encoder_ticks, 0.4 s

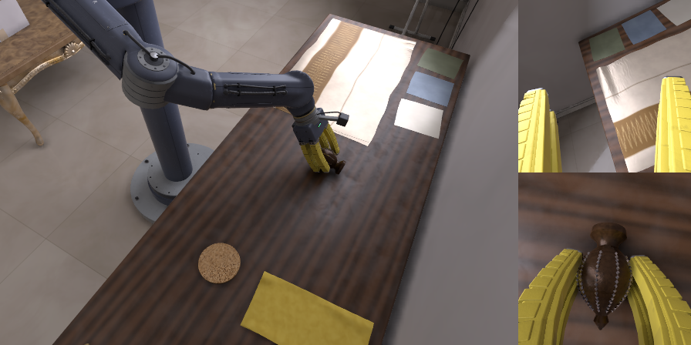R joints 70 6 -99 66 -152 65 48, 753 44 24, 52 10 -85, 19 -98 0, 51. L joints -35 59 52 110 -127 64 -33, 453 713 280, 82 7 -57, -6 -98 -20, 110. Camera 977 -545 778, -37 46 -81, 77 64 2
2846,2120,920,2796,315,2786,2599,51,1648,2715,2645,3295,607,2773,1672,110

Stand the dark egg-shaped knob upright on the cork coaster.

2846,2120,921,2797,313,2787,2601,39,1648,2715,2645,3295,607,2773,1672,110
